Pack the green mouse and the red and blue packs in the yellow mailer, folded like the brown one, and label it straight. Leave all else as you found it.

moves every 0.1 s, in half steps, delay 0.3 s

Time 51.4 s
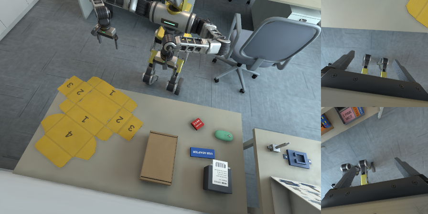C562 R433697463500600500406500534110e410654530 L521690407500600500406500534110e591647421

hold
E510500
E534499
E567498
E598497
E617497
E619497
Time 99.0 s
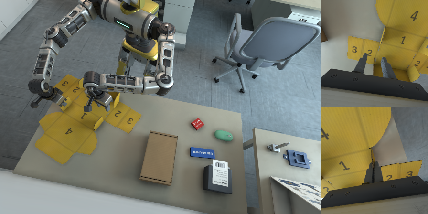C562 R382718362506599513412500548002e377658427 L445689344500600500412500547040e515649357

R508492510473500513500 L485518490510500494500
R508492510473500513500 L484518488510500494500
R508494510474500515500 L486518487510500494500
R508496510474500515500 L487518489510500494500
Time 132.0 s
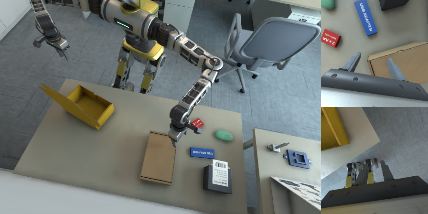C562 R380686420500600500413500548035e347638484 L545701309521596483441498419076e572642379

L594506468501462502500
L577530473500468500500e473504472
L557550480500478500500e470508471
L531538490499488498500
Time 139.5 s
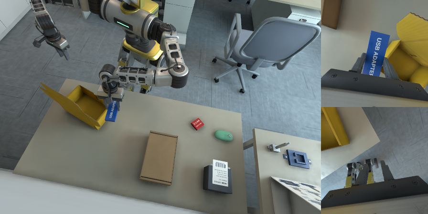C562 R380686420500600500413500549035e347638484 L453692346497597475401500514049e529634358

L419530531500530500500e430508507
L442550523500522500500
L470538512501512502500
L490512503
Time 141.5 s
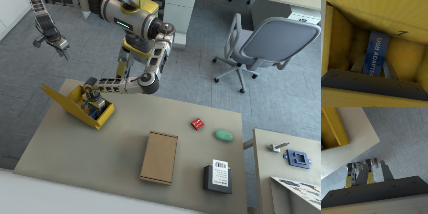C562 R380686420500600500413500549035e347638484 L423726354487597478413500549049e499652360

L500498500500500500511
hold
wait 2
L500484500
L500456500
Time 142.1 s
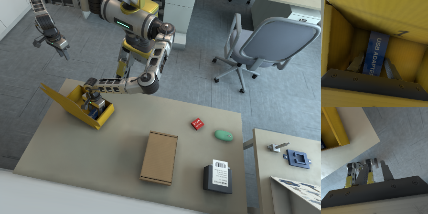C562 R380686420500600500413500549035e347638484 L423726354487597478413500549060e499652360

L500434500
L500428500
L500428500
L500428500
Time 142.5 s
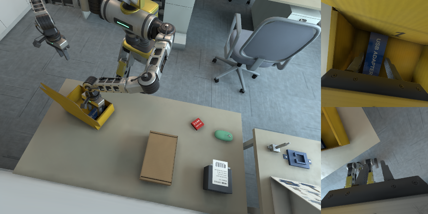C562 R380686420500600500413500548035e347638484 L423722354487597478413500549060e500650359

L500446500e504466500
L500476500
hold
hold
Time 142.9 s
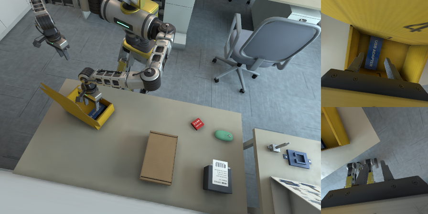C562 R380686420500600500413500548035e347638484 L423706354487597478413499549060e502642359

hold
L500500500
L506498499500498500524
L542494493500488500500
L579490486500478500500
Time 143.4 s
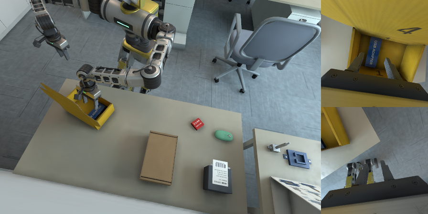C562 R380686420500600500413500548035e347638484 L423703354487597478413500549060e502640359

L599492484500472500500
L603496484500470500500
L605500483502470499500e591494502
L605502483501470497500e589492508
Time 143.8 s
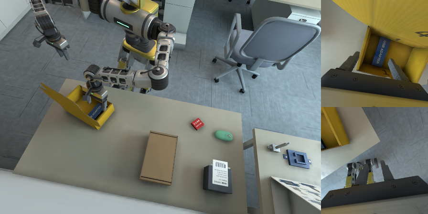C562 R380686420500600500413500548035e347638484 L435701352489597476408499539084e510639358

L603500484499470498500e590496514
L603500484500472500500e594502521
L605500483502472499500e588504527
L605500483501470497500e586504532
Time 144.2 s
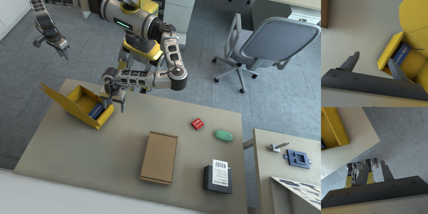C562 R380686420500600500413500549035e347638484 L458701348495597474402500517084e530638358

L603502484499470498500e580506538
L603502484500470500500e583506546
L606500485500470500500
L606498485500470500500
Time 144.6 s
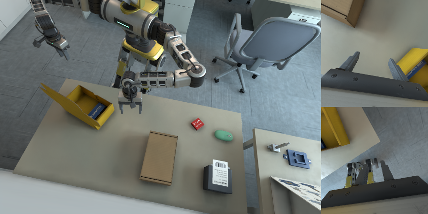C562 R380686420500600500413500548035e347638484 L481701345501597474400500495084e550639364

L603500484502472499500
L603502484501472497500
L603500484499470498500
L603500484500470500500
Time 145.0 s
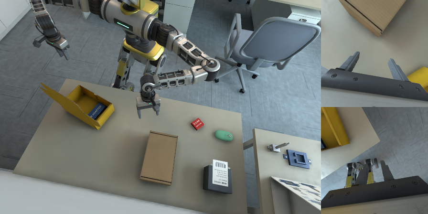C562 R380686420500600500413500549035e347639484 L504701341506597475404499473084e568641375

L604500486500470500500
L604500486499470498500
L606500485499470498500
L606500485502472499500
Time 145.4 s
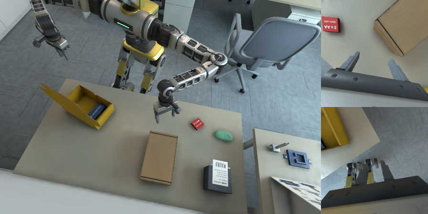C562 R380686420500600500413500549035e347639484 L527701338512597478412499452084e580644388

L603500484500470500500
L601500485500470500500
L602500487499472498500
L604500486499470498500
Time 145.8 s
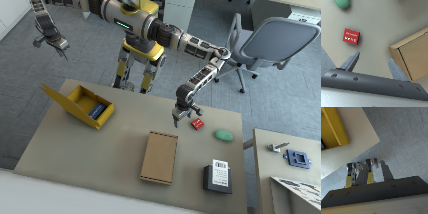C562 R380686420500600500413500549035e347639484 L551701335517597481425500433084e586646400

L603500484500470500500
L603500484500470500500
L602500487499470498500e497504499
L602500487499472498500e497506495
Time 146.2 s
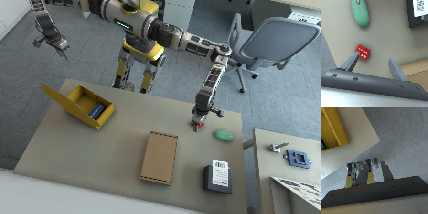C562 R380686420500600500413500548035e347639484 L571701332520597484440500420084e589646406

L601502485500472500500
L600508486500472500500
L582530487499476498500
L559548490501482497500
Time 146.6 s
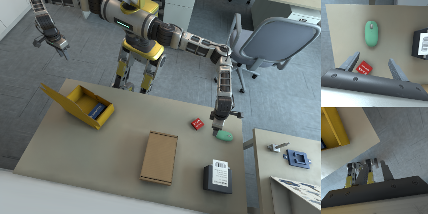C562 R380686420500600500413500548035e347638484 L596701328523597490462500407084e589647406

L531536494
L510512497499498498500
hold
hold
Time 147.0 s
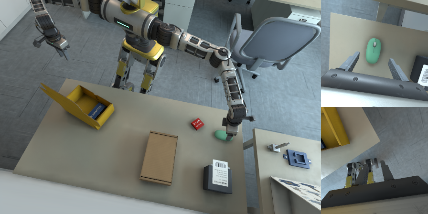C562 R380686420500600500413500548035e347638484 L612708326525597495478501403084e586646400

hold
hold
L498502501
hold
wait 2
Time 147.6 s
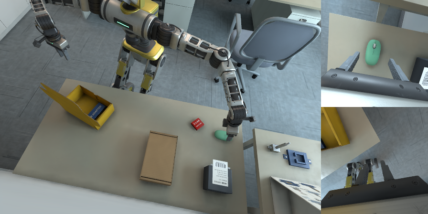C562 R380686420500600500413500549035e347638484 L613709326525597494478500402084e586646399

L498534501500498500492
L499566503500496500500
L501566502
L503552501
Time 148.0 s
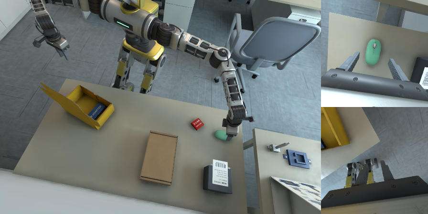C562 R380686420500600500413500548035e347638484 L612710326525597494478500402084e586646399

L504544500
L506538499
L503524498
hold
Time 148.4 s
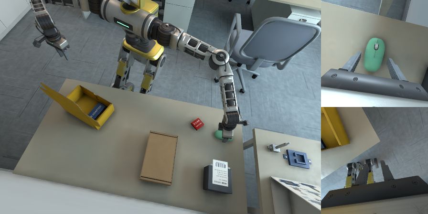C562 R380686420500600500413500548035e347638484 L613723326526597495480500402076e584646396

hold
hold
L500500500500500500496
hold
L500500500500500500496
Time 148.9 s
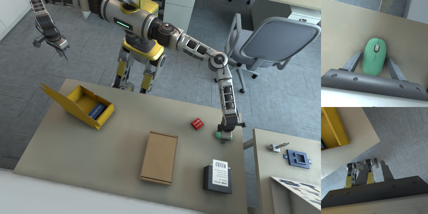C562 R380686420500600500413500548035e347638484 L614728326526597495480500402076e583646393

hold
L500500500500500500496
hold
L500500500500500500496
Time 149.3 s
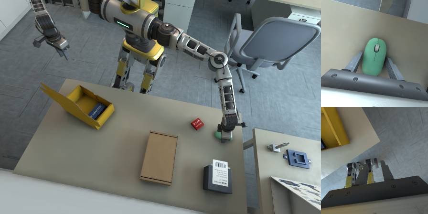C562 R380686420500600500413500549035e347638484 L614728326526597495480500402068e583646393

hold
L500500500500500500496
hold
L500498500500500500496
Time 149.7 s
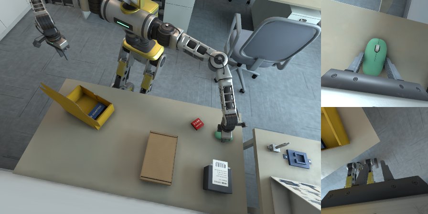C562 R380686420500600500413500549035e347638484 L614728326526597495480500402060e583646393

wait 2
L498500501
hold
L500500500
hold
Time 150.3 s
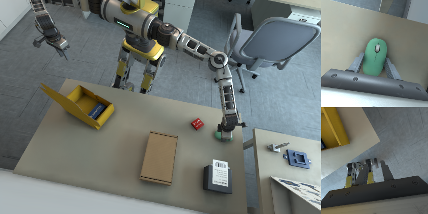C562 R380686420500600500413500549035e347638484 L614727326526597495480500402057e583646393

L498486501
L494460501
L494432501
L498410501
L498398501
